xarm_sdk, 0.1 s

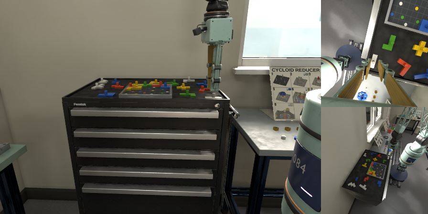R 283 -396 63, -3 -2 -100, 12 -99 1, 30. Base. Camera 454 425 232, 5 -95 -31, -100 -5 0
arm.set_servo_cartesian([283.1, -396.4, 63.1, 179.2, 1.9, 6.7])
arm.set_gripper_position(143)
base.move(0.0, 0.0, 0.0)

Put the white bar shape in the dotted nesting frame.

arm.set_servo_cartesian([279.9, -393.5, 60.8, 180.1, 3.1, 7.0])
